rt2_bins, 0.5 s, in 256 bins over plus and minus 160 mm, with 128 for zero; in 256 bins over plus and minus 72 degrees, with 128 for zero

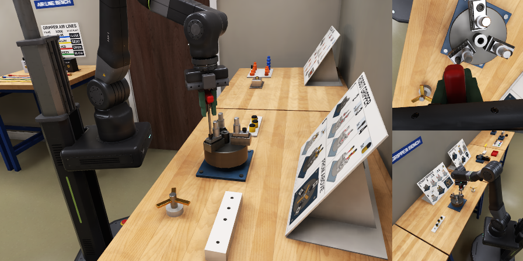R 438 -281 201, 0 0 -100, 98 20 0, 17. Base. Camera 459 -1055 495, -7 91 -41, 100 4 -8

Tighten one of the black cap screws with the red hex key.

0 127 129 128 129 129 26 255 128 128 128
